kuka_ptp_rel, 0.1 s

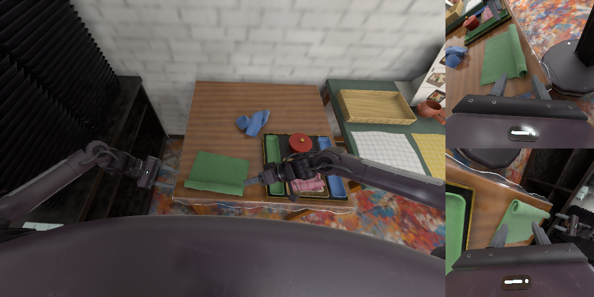R joints 46 61 -87 106 -34 8 95, 359 -95 777, 0 70 -72, -45 64 62, 52. L joints 6 59 -34 88 -61 23 150, 358 213 763, 0 -81 -59, -85 31 -42, 52. Torso joints 740. Base. Head 3 60. Camera 121 4 1434, 50 3 -87, 5 -100 0

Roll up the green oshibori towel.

R: PTP_REL {A1 0.46, A2 0.52, A3 -0.24, A4 0.73, A5 0.03, A6 -0.17, A7 -3.44}
L: PTP_REL {A1 -0.11, A2 1.09, A3 -0.04, A4 1.60, A5 0.65, A6 -0.58, A7 -2.74}
